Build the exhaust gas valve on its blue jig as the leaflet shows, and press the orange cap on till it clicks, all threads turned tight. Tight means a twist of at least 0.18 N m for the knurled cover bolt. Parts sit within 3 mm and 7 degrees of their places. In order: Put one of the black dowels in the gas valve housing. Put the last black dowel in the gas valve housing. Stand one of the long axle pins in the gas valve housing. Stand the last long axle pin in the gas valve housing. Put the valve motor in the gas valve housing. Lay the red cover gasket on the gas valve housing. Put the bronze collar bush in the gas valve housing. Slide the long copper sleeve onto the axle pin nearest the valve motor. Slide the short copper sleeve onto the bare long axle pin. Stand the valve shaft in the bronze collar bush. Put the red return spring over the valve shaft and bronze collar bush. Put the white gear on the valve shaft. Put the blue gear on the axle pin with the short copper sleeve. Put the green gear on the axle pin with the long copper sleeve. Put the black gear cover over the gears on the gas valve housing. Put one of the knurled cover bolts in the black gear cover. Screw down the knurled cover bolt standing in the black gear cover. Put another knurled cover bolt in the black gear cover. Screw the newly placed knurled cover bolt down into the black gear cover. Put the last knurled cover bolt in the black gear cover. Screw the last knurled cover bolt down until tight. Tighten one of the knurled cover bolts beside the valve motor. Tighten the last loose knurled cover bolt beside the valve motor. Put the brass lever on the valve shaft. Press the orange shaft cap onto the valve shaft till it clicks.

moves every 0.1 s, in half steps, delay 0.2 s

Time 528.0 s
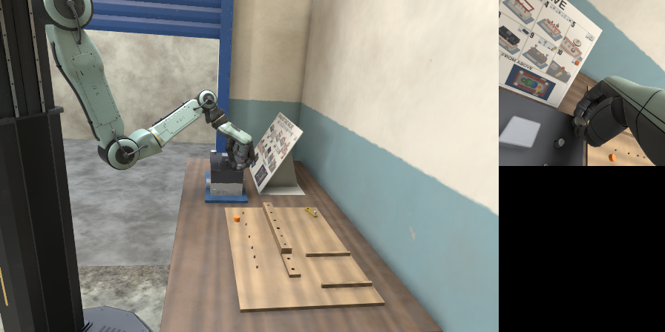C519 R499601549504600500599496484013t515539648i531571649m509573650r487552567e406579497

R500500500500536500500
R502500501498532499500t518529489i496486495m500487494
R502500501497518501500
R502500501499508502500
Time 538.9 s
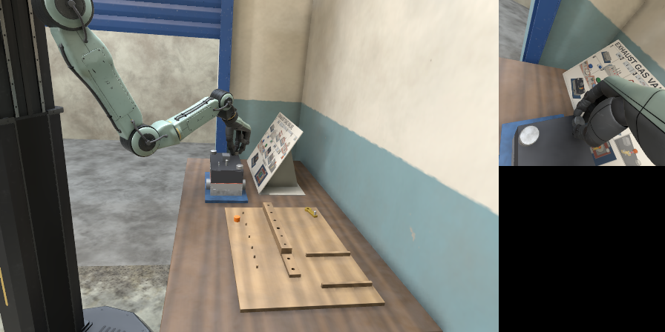C519 R494601594502600503561497579014t519538648i531571650m508572649r487550569e419572509

R500500500498534499500
R500500500500534500500
R500500500500532500500
R500500500500532500500
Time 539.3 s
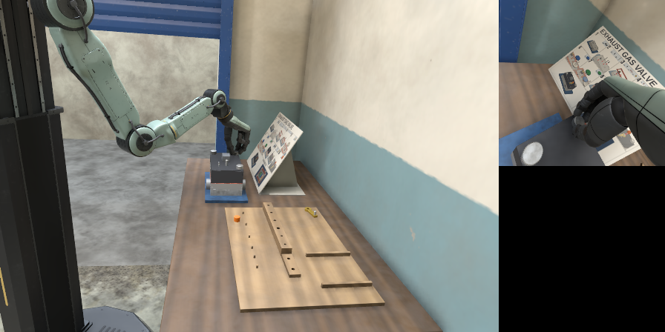C519 R494601594503600502579497561014t519538648i531571650m508572649r486551568e416573511

R500500500500532500500
R500500500500532500500
R501500498500534500500
R501500498498534499500t507525491i497487495m499487494
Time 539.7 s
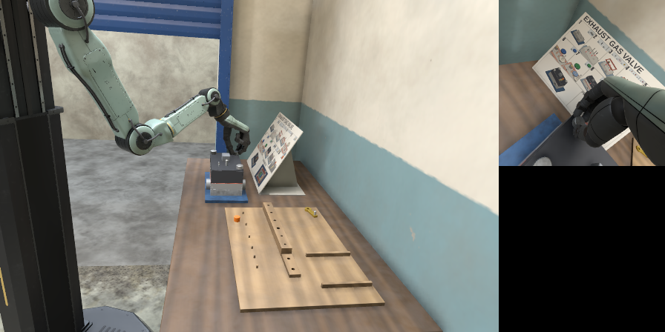C519 R494601594503600502591496540014t517538648i531570650m508572649r486551567e414573513

R501500498497532501500t509527491i497487495m499486494
R501500498499532502500t510528490i497486495m499485493
R501500498500534500500
R501500498500534500500t511528490
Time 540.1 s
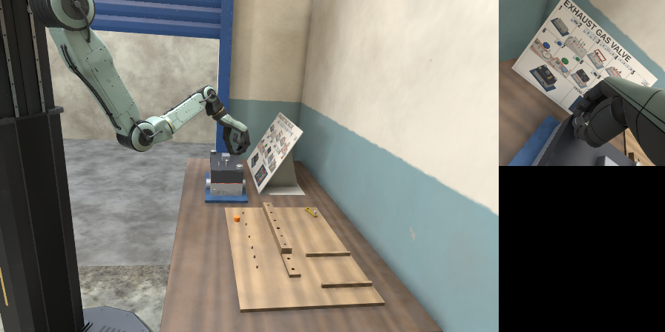C519 R494601594503600501599497517013t515539648i532570650m508573650r486551567e414571517

R501500498500534500500
R501500498499534502500
R501500498497534501500t514529490
R499500497498534499500
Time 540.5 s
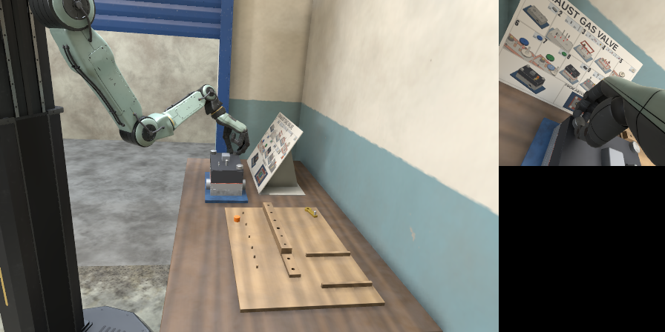C519 R494601594504600501600496491013t514539648i532568649m508573650r486551567e415568522

R500500496500534500500
R502500497499534502500t516528489m499484493
R501500498499534502500
R501500498499534502500
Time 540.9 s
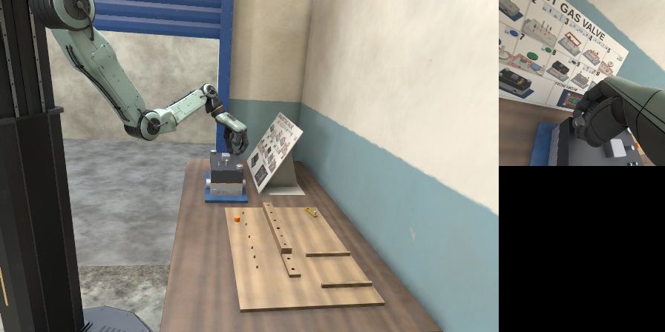C519 R494601594504600499594496467012t514539648i532568650m508572649r486551567e416564528

R501500498500532500500t517529489
R499500497500520500500
hold
Rt519529489i495487495
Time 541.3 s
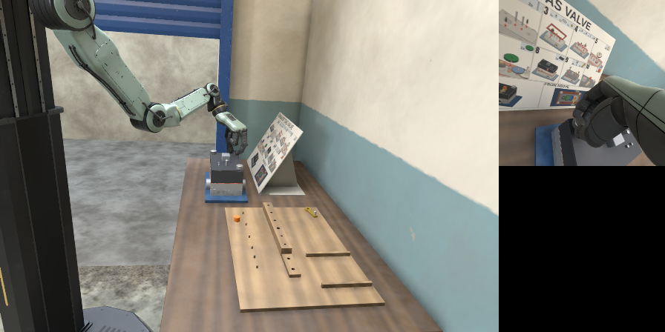C519 R494601594504600498585496447012t514539648i533568650m509573650r486551567e419559535

R499500497499502502500
hold
hold
Rt513522493i497489496m499488495
